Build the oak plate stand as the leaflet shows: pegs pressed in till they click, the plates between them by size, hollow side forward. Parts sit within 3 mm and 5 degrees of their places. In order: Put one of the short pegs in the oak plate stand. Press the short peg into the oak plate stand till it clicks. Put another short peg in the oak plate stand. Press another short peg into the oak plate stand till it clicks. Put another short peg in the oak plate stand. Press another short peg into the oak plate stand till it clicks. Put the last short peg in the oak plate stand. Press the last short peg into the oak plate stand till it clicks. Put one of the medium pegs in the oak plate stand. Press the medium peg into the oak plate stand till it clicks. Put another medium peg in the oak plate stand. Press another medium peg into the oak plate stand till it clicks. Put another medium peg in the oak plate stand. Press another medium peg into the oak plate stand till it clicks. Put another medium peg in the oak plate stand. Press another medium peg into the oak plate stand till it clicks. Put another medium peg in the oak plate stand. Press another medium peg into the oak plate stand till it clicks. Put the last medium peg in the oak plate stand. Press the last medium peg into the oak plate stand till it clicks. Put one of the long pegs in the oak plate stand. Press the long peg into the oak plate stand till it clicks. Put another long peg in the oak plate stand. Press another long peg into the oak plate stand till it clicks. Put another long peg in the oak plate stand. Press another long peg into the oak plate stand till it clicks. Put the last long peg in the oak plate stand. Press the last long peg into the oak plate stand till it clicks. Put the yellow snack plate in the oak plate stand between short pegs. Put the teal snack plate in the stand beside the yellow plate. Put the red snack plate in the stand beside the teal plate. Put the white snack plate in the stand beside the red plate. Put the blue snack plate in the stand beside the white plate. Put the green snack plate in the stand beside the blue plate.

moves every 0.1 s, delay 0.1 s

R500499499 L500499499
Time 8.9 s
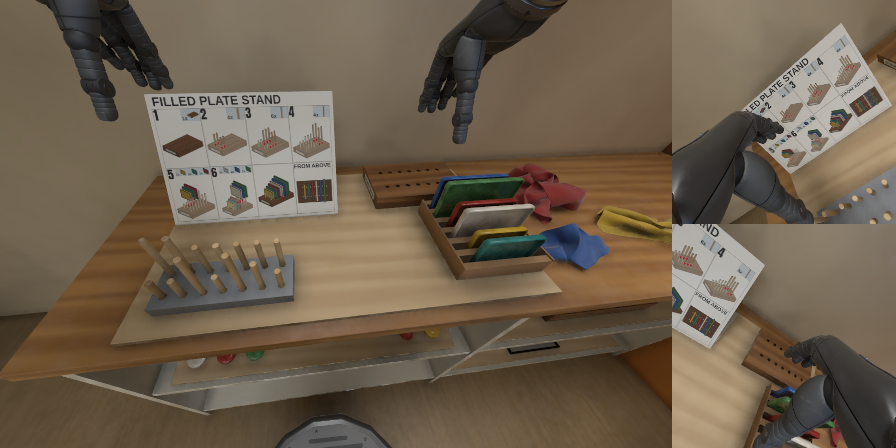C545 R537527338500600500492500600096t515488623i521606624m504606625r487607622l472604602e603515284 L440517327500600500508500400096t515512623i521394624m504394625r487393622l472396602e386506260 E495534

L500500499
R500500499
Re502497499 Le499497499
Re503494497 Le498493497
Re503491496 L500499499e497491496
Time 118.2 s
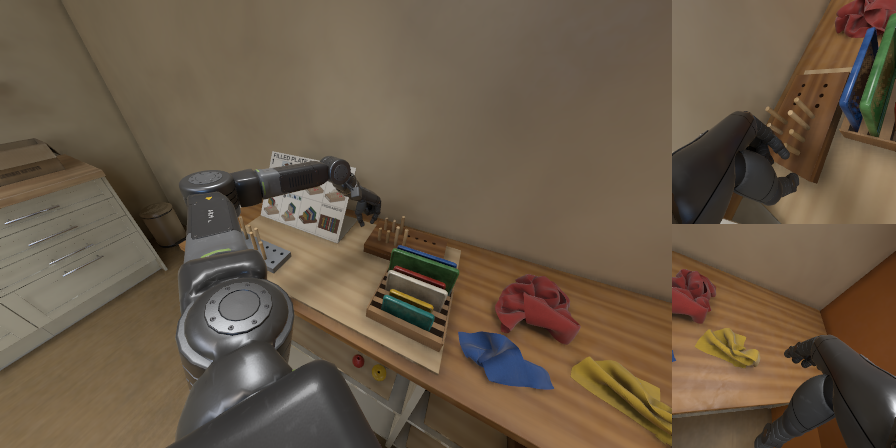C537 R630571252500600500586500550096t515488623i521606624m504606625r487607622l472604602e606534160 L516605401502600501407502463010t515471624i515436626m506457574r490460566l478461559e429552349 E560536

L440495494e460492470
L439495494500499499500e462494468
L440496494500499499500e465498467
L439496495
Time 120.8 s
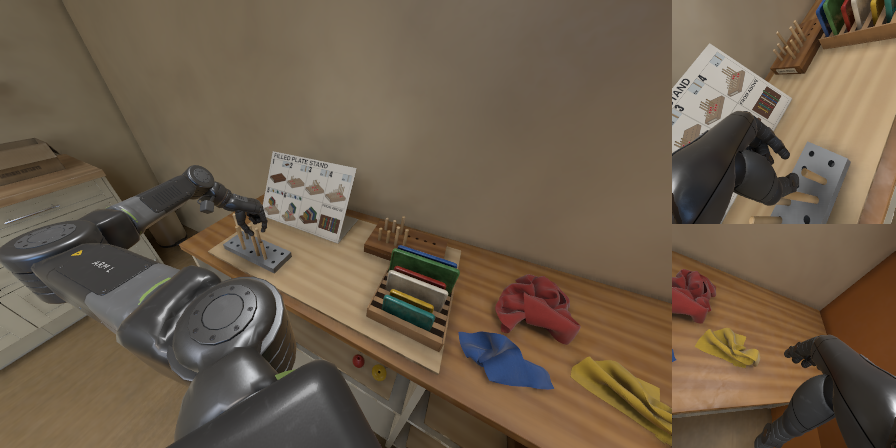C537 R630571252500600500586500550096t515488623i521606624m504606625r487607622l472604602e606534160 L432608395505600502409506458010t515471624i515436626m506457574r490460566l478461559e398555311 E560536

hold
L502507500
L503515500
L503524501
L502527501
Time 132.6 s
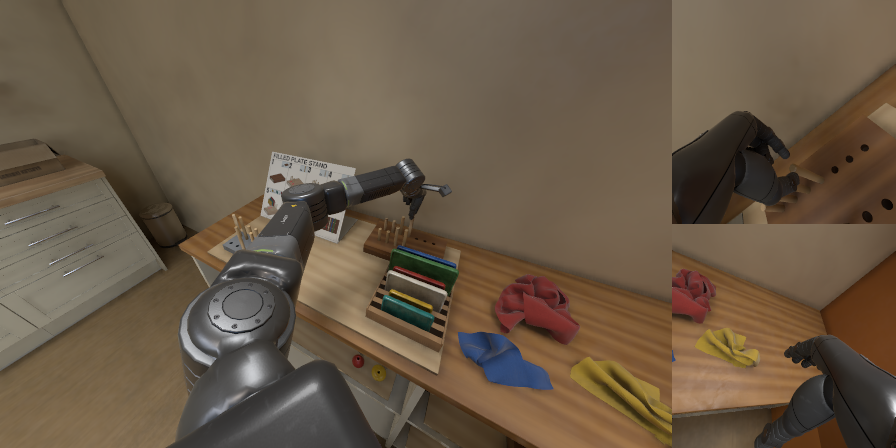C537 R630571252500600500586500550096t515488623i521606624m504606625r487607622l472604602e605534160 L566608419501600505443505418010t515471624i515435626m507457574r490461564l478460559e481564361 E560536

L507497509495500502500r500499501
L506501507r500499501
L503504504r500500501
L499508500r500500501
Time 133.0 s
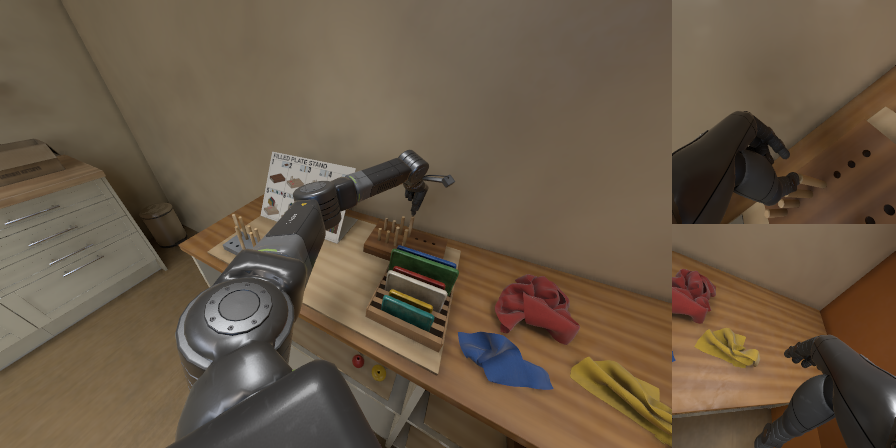C537 R630572252500600500586500550096t515488623i521606624m504606625r487607622l472604602e605534160 L568608422499600500443499418010t515471624i515435626m507457574r490460565l479461560e487564360 E560536

L498511498
L496514498
L496516498
L496515499
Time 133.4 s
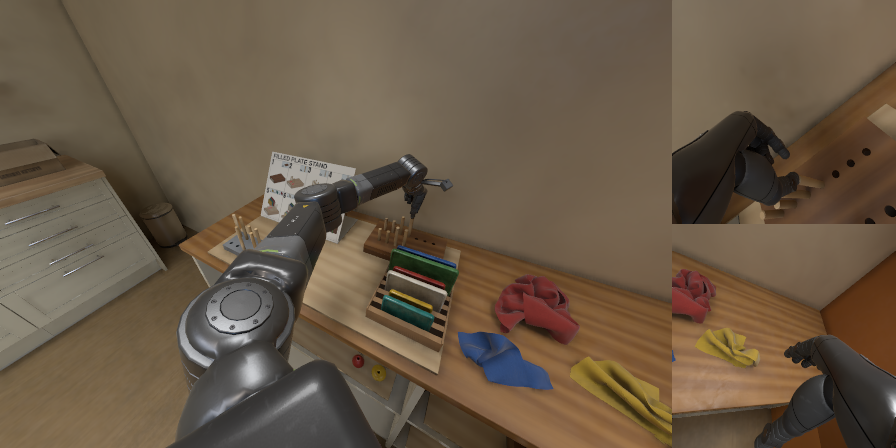C537 R630571252500600500586500550096t515488623i521606624m504606625r487607622l472604602e605534161 L567611422500600500443500418008t516469624i515435626m507457574r490460566l479461560e487565360 E560536

L497514499t499502501
L497512500t499504502
hold
Lt498506502
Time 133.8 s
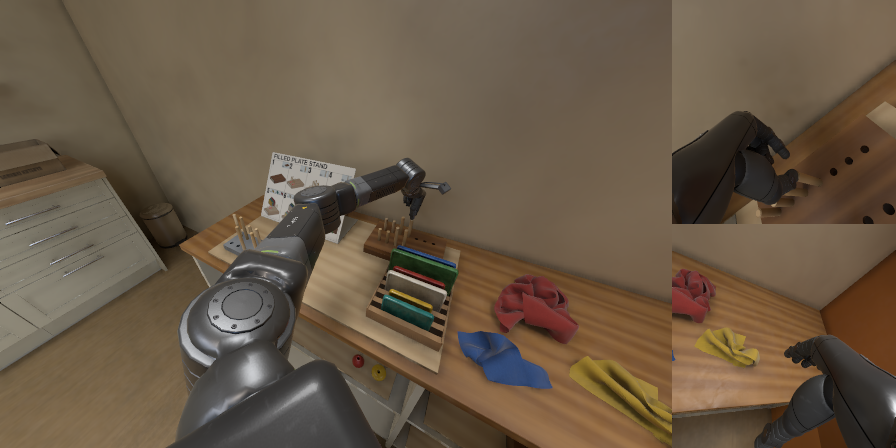C537 R630572252500600500586500550096t515488623i521606624m504606625r487607622l472604602e606534161 L567612422501600500443500418006t516467624i515435626m507457574r490460566l479461560e486566361 E560536

Lt498507502
Lt498508502
L496506500t498509502
L494497500t498509502
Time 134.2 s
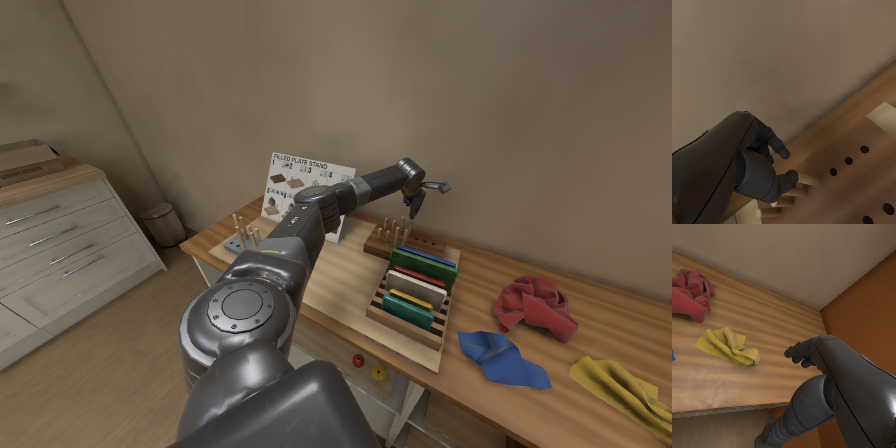C537 R630572252500600500586500550096t515488623i521606624m504606625r487607622l472604602e605534161 L567612422500600500443500418007t515468624i515435626m507457574r490460566l479461560e486566361 E560536

L483489500t498509501
L465483499t499505501
L447482497501499499500t501497499
L437488495t501495499e436489500
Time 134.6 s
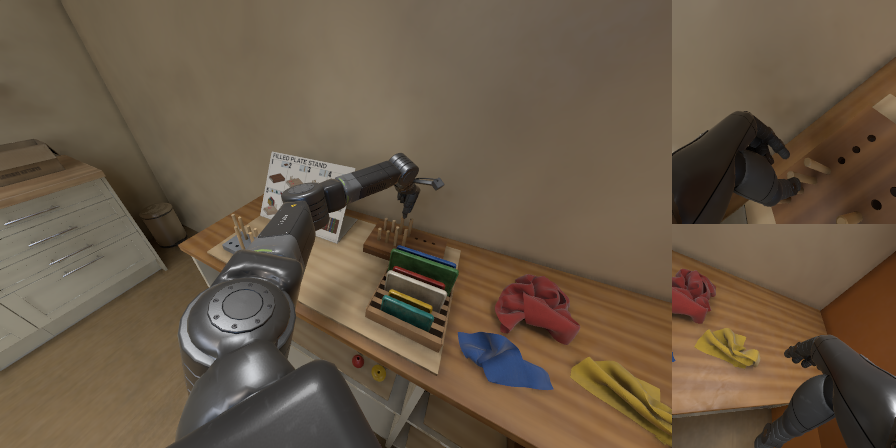C537 R630572252500600500586500550096t515488623i521606624m504606625r487607622l472604602e605534160 L555608421500600500443500418014t514475626i515435626m507457574r490460566l479461560e473564361 E560536

L436493495501499499500e438487496
L437495495
L437496495500499500500
L437495496500499500500t500499500
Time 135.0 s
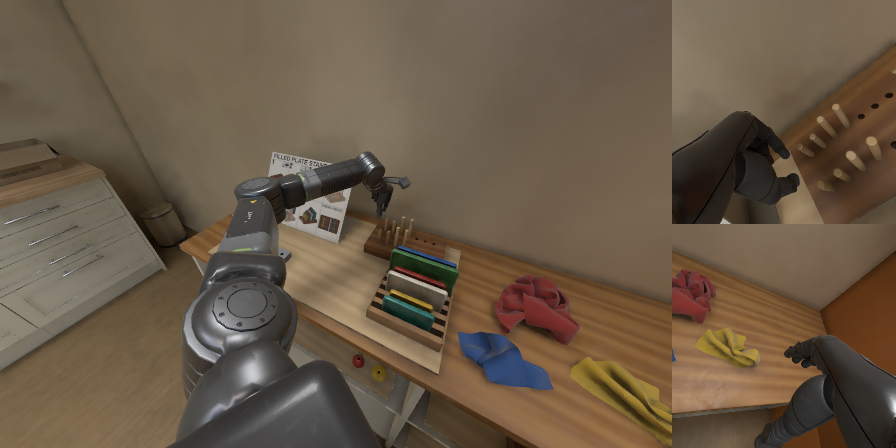C537 R630572252500600500586500550096t515488623i521606624m504606625r487607622l472604602e606534160 L532606420501600502444502417011t515472625i515435626m507457574r490460566l479461560e450559358 E560536

L436495496
L437495495500499500500
L438496495500499500500
L437496495500498500500
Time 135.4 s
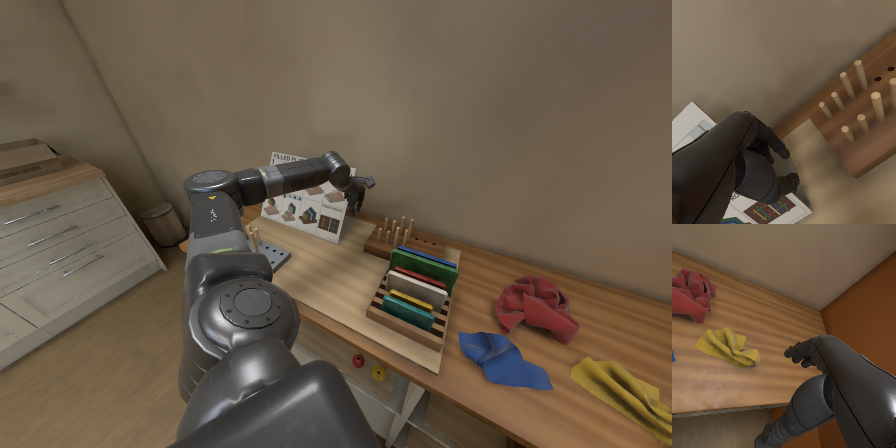C537 R630572252500600500586500550096t515488623i521606624m504606625r487607622l472604602e606534160 L508605419501600502445502416010t515471625i515435626m507457574r490460566l479461560e431551350 E560536

L438495496e463479472
L437495496501499499500e465484471
L437495496501499499500e468485470
L438495496e471485469
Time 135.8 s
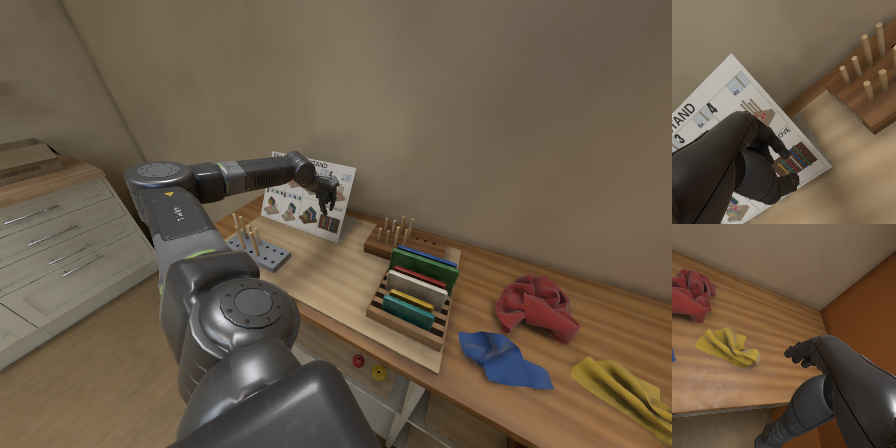C537 R630571252500600500586500550096t515488623i521606624m504606625r487607622l472604602e606534160 L481603417502600503447504415010t515471625i515435626m507457574r490460566l479461560e417543339 E560536

L438496496500499500500e476489472
L438496496e477496472
L438496496501499500500
L437496496501499500500
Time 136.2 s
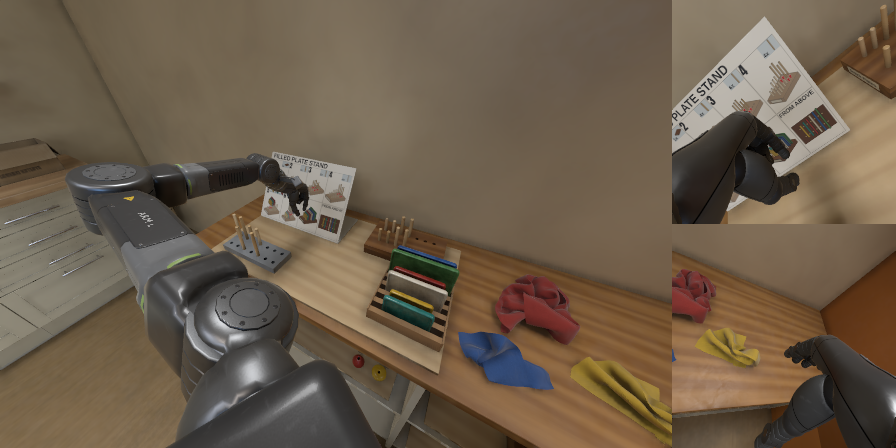C537 R630571252500600500586500550096t515488623i521606624m504606625r487607622l472604602e606534160 L460602416502600504448505415010t515471625i515435626m507457574r490460566l479461560e408540328 E560536

L438495496
L438495497500499500500
L440498497500499500500
L442503497501499500500
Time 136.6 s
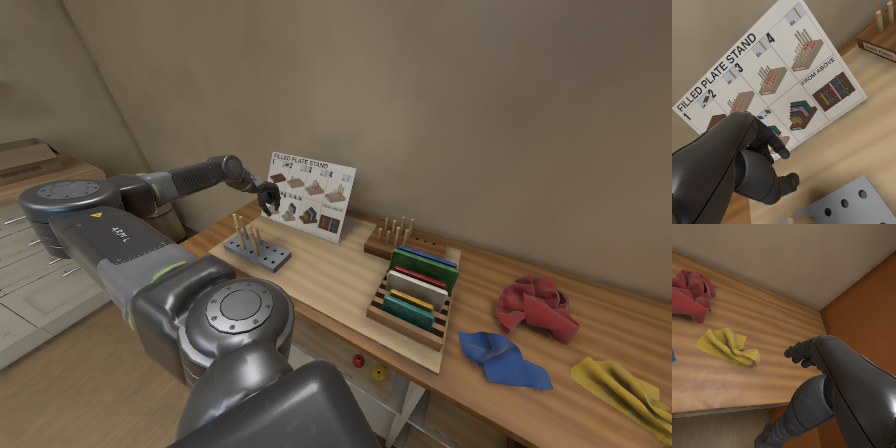C537 R630571252500600500586500550096t515488623i521606624m504606625r487607622l472604602e606534160 L436601415503600505449505414010t515471625i515435626m507457574r490460566l479461560e402544319 E560536

L454510497501499500500
L472518498
L490518499
L499511500
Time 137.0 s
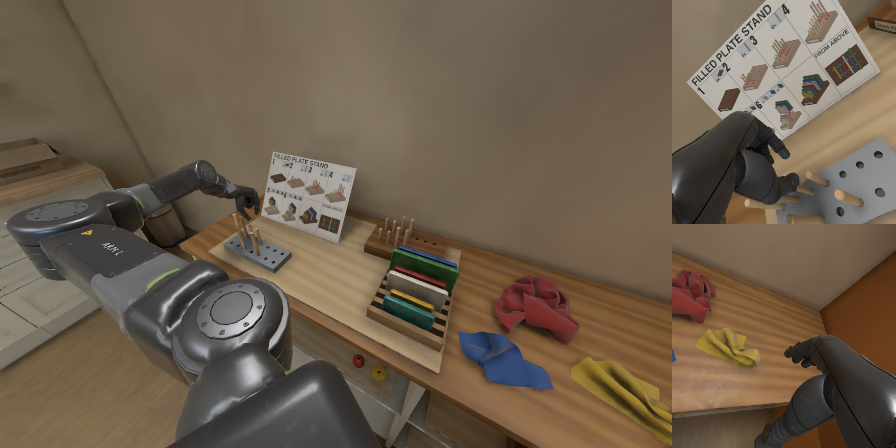C537 R630571252500600500586500550096t515488623i521606624m504606625r487607622l472604602e606534160 L422607415504600505450506414010t515471625i515435626m507457574r490460566l479461560e400550316 E560536

hold
hold
L501498499
hold
hold
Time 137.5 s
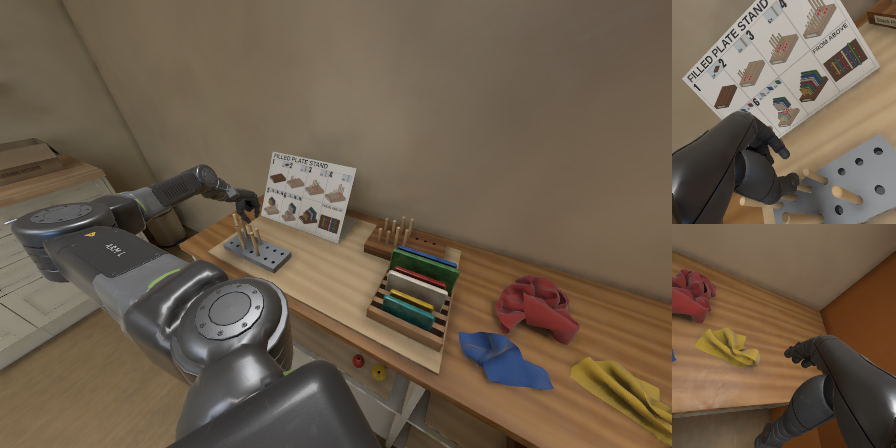C537 R630571252500600500586500550096t515488623i521606624m504606625r487607622l472604602e606534160 L422608415503600505450506414010t515471625i515435626m507457574r490460566l479461560e400550316 E560536

L502499500
L503499500
hold
hold
hold
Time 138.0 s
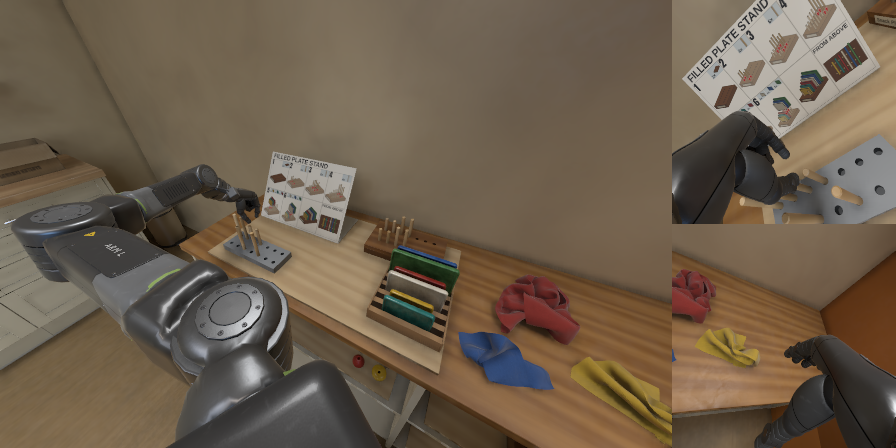C537 R630571252500600500586500550096t515488623i521606624m504606625r487607622l472604602e606534160 L423608415503600505450506414010t515471625i515435626m507457574r490460566l479461560e400550316 E560536

L502506500
L503515500
L503524500
L503528500
L502524500
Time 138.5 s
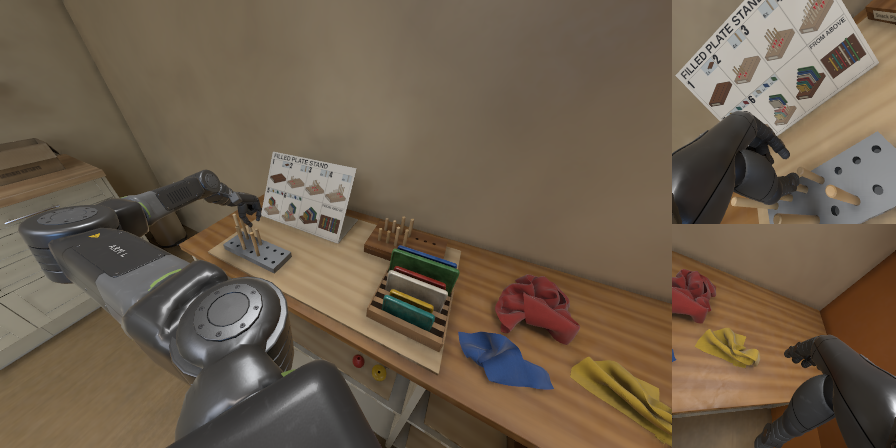C537 R630571252500600500586500550096t515488623i521606624m504606625r487607622l472604602e606534160 L423615415503600505450506414010t515471625i515435626m507457574r490460566l479461560e401553317 E560536

L502518499t500496500i500504500
L501509499t500494500i500506500
L501504499i500506500
Lt500495500i501506500
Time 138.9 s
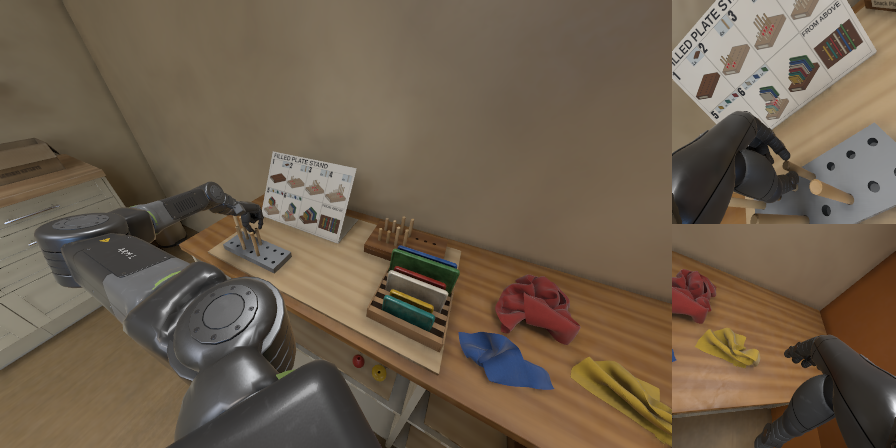C537 R630571252500600500586500550096t515488623i521606624m504606625r487607622l472604602e606534160 L423621415503600505450506414004t515467625i515440626m507457574r490460566l479461560e401556318 E560536

Lt500495500i501507500
Lt500495498i501506498
Lt501491497i502510496m500500497r500500497l500500498
Lt501486495i502513494l501500497
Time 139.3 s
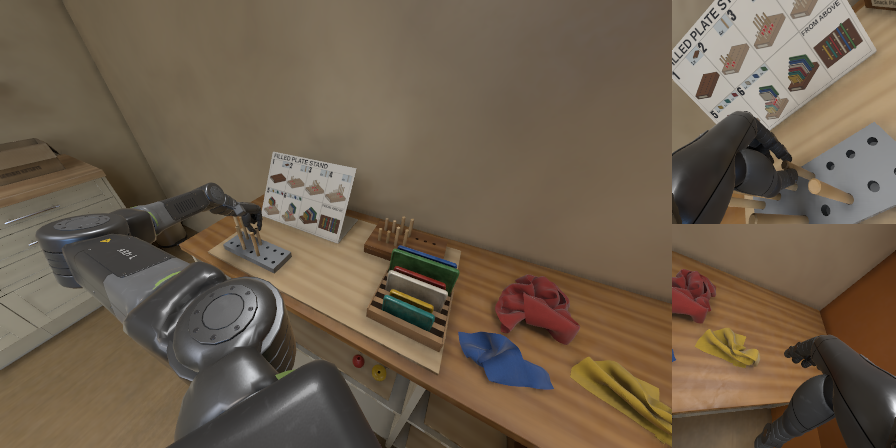C537 R630571252500600500586500550096t515488623i521606624m504606625r487607622l472604602e606534160 L423621415503600505450506414001t515465625i516443626m507457574r490460566l479461560e401556318 E560536

Lt502486495m500500497r500500497
L502497500t502485495i502514495m500500497r500500497l501499497
L502490499m500500497r500500497
L502481499t502485495m500500497r500500497l500500498
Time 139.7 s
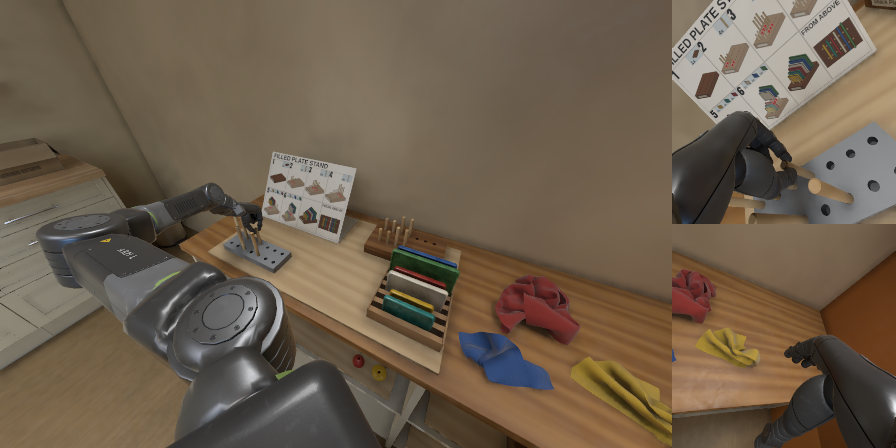C537 R630571252500600500586500550096t515488623i521606624m504606625r487607622l472604602e606534160 L423621415503600505450506414000t515464624i516443626m507456570r490460562l479461556e401555318 E560536

L502468499i503515494m500500497r500500497l500500498
L507462499m500500497l500500498
L523465498500503500500m500500497r500499498l500499498
L542473495499506500500
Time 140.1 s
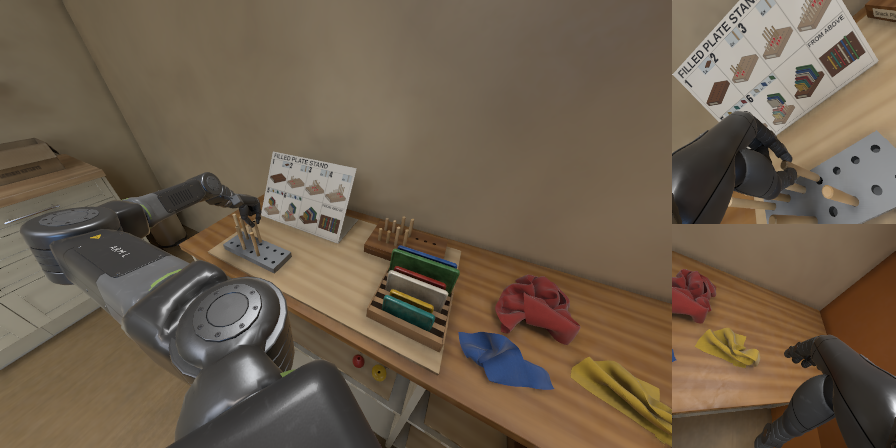C537 R630571252500600500586500550096t515488623i521606624m504606625r487607622l472604602e606534160 L424610415503600506450506414000t515464624i517443626m507456566r490460559l479460553e400550316 E560536

L556481494500508500500t503485495m500499498r500499498l500499498
L561486493500509500500
L562488493500509500500
L561488493500509500500m500499499r499498499l500499499
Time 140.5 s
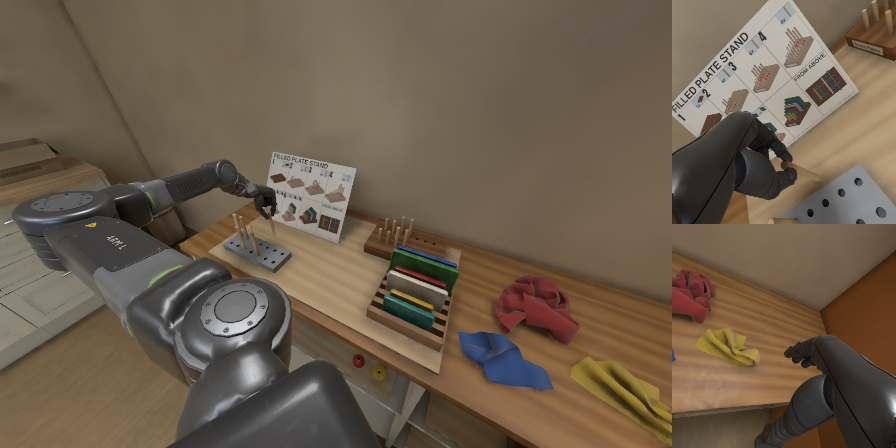C537 R630571252500600500586500550096t515488623i521606624m504606625r487607622l472604602e606534160 L445603412503600505441506420000t515464624i517443626m507455564r491459557l478459551e402545320 E560536

L561488493500508500500
L561489493500508500500
L562489493500509500500
L561489493500509500500
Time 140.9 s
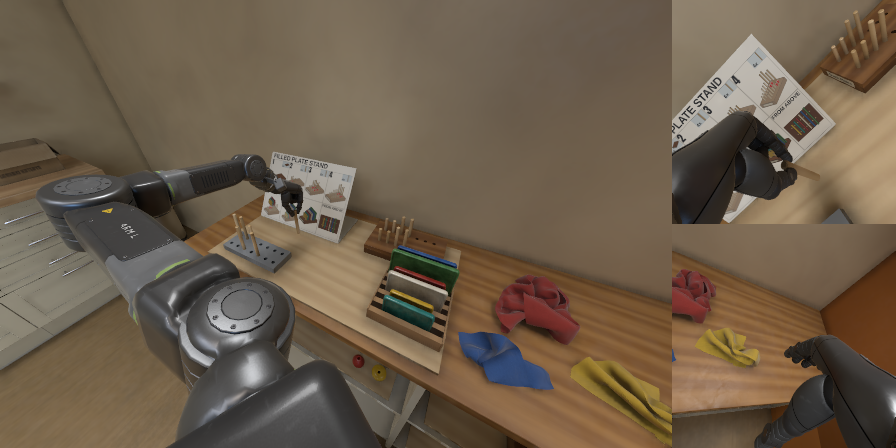C537 R630571252500600500586500550096t515488623i521606624m504606625r487607622l472604602e606534160 L468599410504600505432506426000t515464624i517443626m507454563r490458556l478458551e408542327 E560536

L561488493500509499500
L562488493500508499500
L560488493500508500500
L561488493500508500500t504485495i501514495r500499500
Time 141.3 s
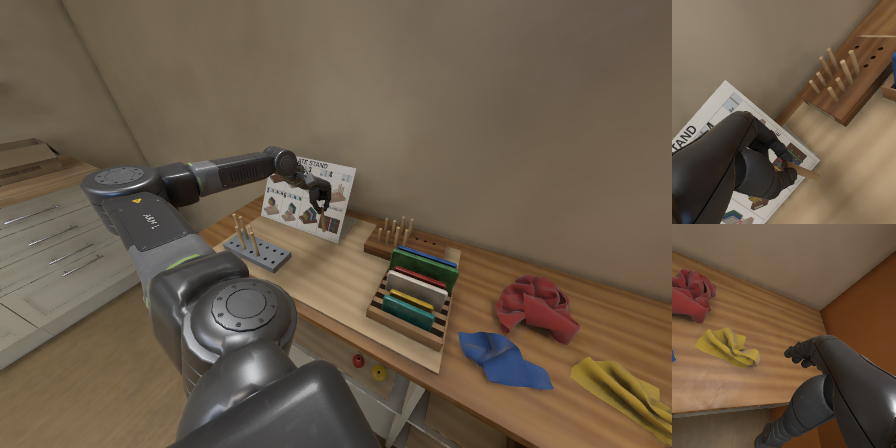C537 R630571252500600500586500550096t515488623i521606624m504606625r487607622l472604602e606534160 L491595407505600504425506435000t515464624i517443626m507454563r490458556l478458551e416544337 E560536

L561488493500509500500
L561488493500509499500
L560488493500509500500
L561488492500508500500
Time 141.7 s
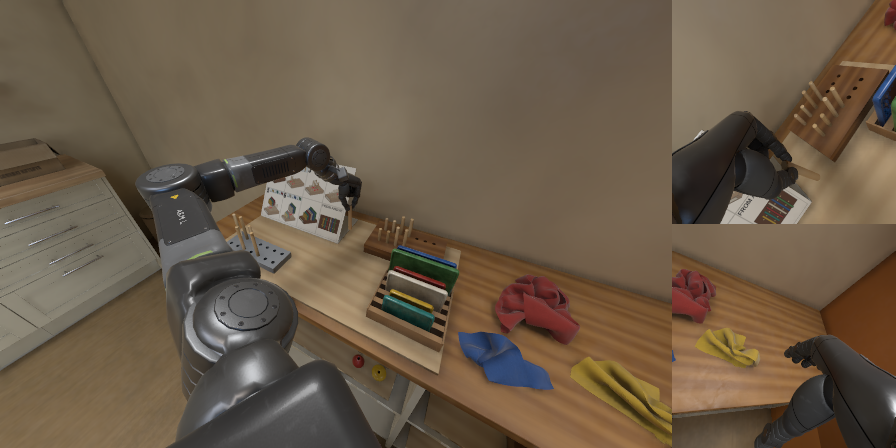C537 R630571252500600500586500550096t515488623i521606624m504606625r487607622l472604602e606534160 L513591405505600503417506444000t517464624i516443626m507454563r490457556l478458551e428549348 E560536

L561488492501508500500
L560488493501508499500
L560488493501509500500
L560488492500509500500e556509518
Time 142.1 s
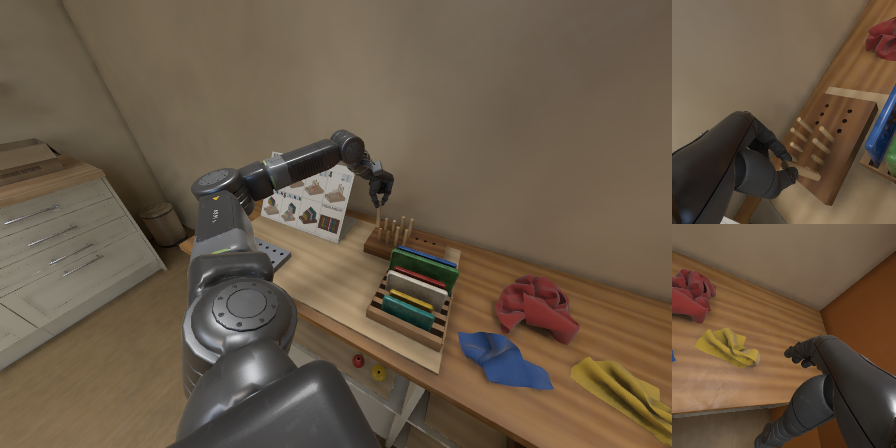C537 R630571252500600500586500550096t515488623i521606624m504606625r487607622l472604602e605534160 L537587402505600503412506453000t517464624i516443626m507454563r490457556l478458551e447556357 E560536

L560490492500509500500
L556495493500509500500
L544515493501507500500
L527536495501503499500
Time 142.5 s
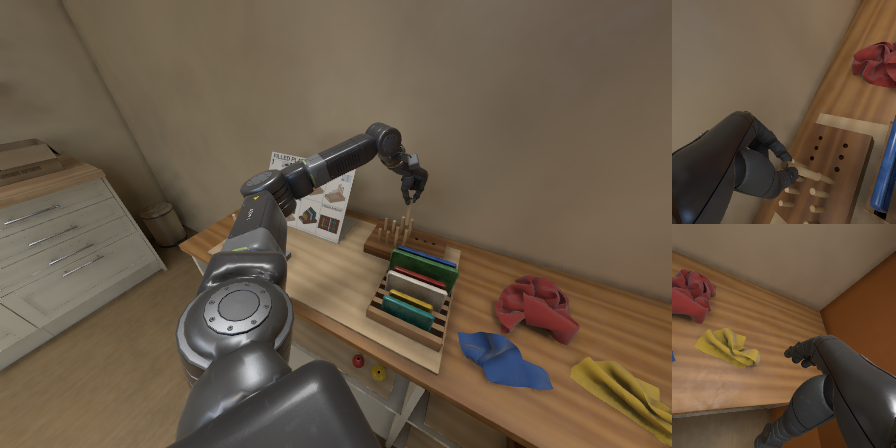C537 R630572252500600500586500550096t515488623i521606624m504606625r487607622l472604602e605534160 L559585400505600501407505464000t517464624i516443626m507454563r490457556l478458551e466559361 E560536

L511553497t501485495
L502555499
L498547499500500500500
L498534499
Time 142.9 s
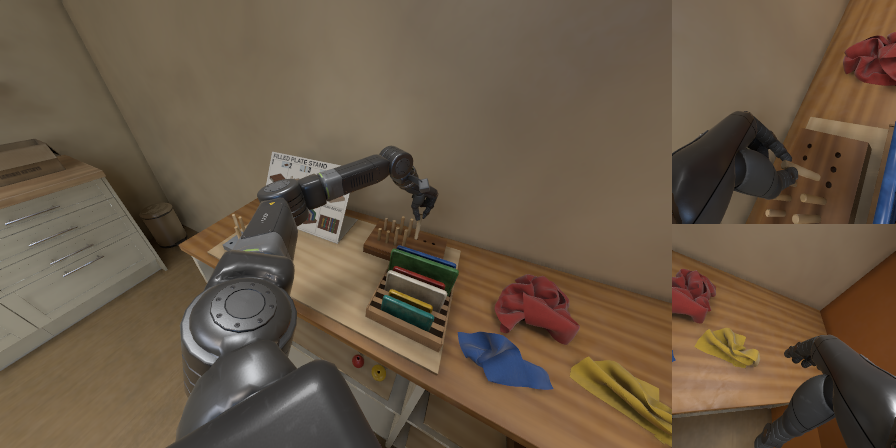C537 R630571252500600500586500550096t515488623i521606624m504606625r487607622l472604602e605534160 L564604399506600502406506466000t516464624i516443626m507454563r490457556l478458551e467565361 E560536

L500516499
hold
hold
L499498498
